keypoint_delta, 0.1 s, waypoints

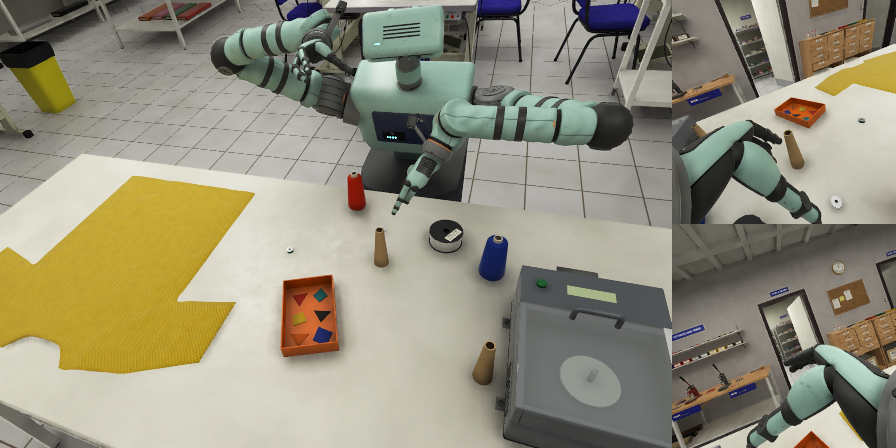R -51 323 774, 52 27 -81, -77 -26 -58, 81, tips 13 -10 103, 18 89 104, 3 90 105. L 77 616 739, -45 88 16, 34 0 94, 61, tips 13 11 103, 13 -89 104, 5 -37 62. Camera 1563, -8 68 73, 99 11 0

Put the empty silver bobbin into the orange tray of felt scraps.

R501500502499500500499500500 L479516521534511495520512510t500500500i501500500m500500501
